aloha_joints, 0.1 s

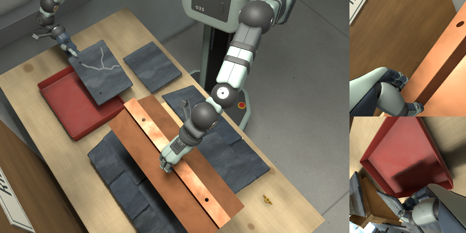R joints 98 77 46 66 28 -75 35, 437 -426 942, 30 94 14, -1 15 -99, 2, tips 12 33 104, 15 47 105, 4 49 106, -11 46 102. L joints 131 -2 -6 65 -24 -28 -6, 679 144 1093, 1 0 -100, -91 41 -1, 34, tips 12 -13 105, 18 -60 106, 3 -60 105, -10 -61 102. Torso joints 760. Base. Camera 973 325 2037, -40 -23 -89, -48 88 -1
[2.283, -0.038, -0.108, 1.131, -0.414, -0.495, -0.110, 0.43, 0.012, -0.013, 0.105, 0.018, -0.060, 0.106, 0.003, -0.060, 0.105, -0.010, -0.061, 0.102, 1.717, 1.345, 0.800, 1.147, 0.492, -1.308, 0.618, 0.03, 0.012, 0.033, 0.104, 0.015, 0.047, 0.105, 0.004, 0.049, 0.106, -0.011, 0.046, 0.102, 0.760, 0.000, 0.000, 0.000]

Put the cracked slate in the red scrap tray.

[2.290, -0.038, -0.108, 1.131, -0.415, -0.501, -0.108, 0.24, 0.013, -0.043, 0.096, 0.017, -0.043, 0.101, 0.003, -0.052, 0.102, -0.010, -0.056, 0.101, 1.699, 1.348, 0.817, 1.145, 0.479, -1.322, 0.629, 0.00, 0.015, 0.060, 0.091, 0.017, 0.031, 0.097, 0.004, 0.036, 0.100, -0.010, 0.041, 0.101, 0.761, 0.000, 0.000, 0.000]
